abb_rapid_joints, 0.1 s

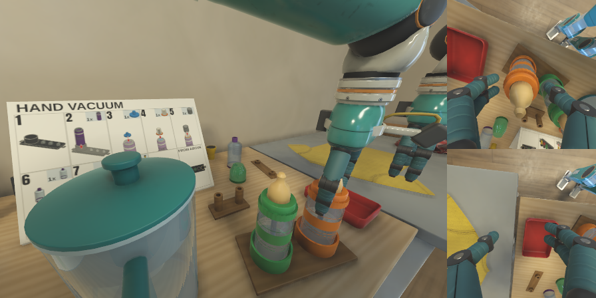R joints 86 88 -88 95 100 -72 -99, 456 -434 915, 0 0 -100, -53 85 0, 76, tips 0 -47 146, 12 46 146, -12 46 147. L joints 108 -2 -84 59 -85 79 -146, 399 -212 906, 5 -1 -100, -65 76 -4, 74, tips 0 46 145, 12 -44 146, -12 -45 146. Torso joints 473. Base. Head -5 21. Camera 200 -9 1065, 93 -9 -35, -10 -100 0
T_ROB_R: MoveAbsJ [85.9,88.0,-87.6,94.5,100.3,-72.1,-98.9], vmax, fine, tool0;
T_ROB_R: g_MoveTo 75.6;
T_ROB_R: Set_thumb [0.0,-47.0,145.6];
T_ROB_R: Set_index [11.5,45.7,146.4];
T_ROB_R: Set_middle [-11.5,45.9,146.8];
T_ROB_L: MoveAbsJ [108.5,-2.4,-84.5,59.2,-85.3,78.8,-146.2], vmax, fine, tool0;
T_ROB_L: g_MoveTo 74.0;
T_ROB_L: Set_thumb [0.0,46.2,145.2];
T_ROB_L: Set_index [11.5,-44.4,146.4];
T_ROB_L: Set_middle [-11.5,-45.3,146.5];
Set_torso [473.4];
Set_base [0.0,0.0,0.0];
Set_head [-5.5,20.7];

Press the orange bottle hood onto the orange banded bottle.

T_ROB_R: g_MoveTo 75.9;
T_ROB_R: Set_thumb [0.0,-47.2,145.6];
T_ROB_R: Set_index [11.5,45.2,146.4];
T_ROB_R: Set_middle [-11.5,45.9,146.7];
T_ROB_L: g_MoveTo 75.9;
T_ROB_L: Set_thumb [0.0,47.8,145.4];
T_ROB_L: Set_index [11.5,-45.5,146.3];
T_ROB_L: Set_middle [-11.5,-46.7,146.4];
